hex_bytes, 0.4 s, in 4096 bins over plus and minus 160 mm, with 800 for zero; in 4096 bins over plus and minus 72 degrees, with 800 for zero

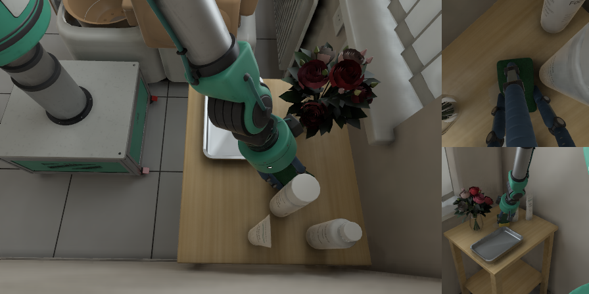R 179 624 173, 48 87 -14, -1 -15 -99, 57. Camera 655, 2 93 37, 100 -2 0

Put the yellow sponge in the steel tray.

7FF7335448568007608F6
